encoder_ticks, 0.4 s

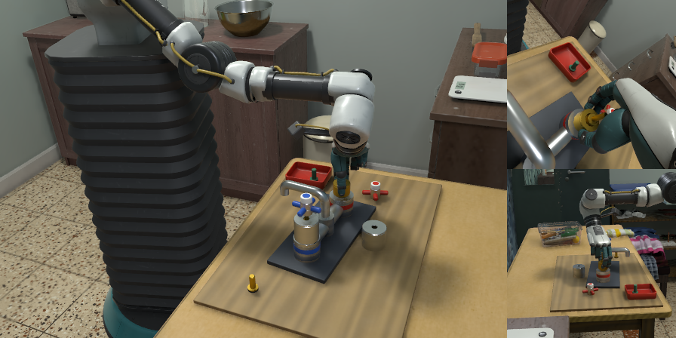R joints 44 18 45 48 -97 -101, 522 -302 91, 1 -1 -100, -1 100 -1, 30, tips 16 24 124, 24 69 125, 6 69 125, -10 42 56, -22 41 51. Torso joints 410. Base. Camera 512 -1253 682, -16 85 -50, 99 15 -7
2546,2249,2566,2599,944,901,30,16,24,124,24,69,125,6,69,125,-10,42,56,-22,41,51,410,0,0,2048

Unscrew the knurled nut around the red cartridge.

2575,2244,2515,2587,931,852,16,15,38,121,23,61,123,6,62,123,-11,42,57,-21,41,51,410,0,0,2048
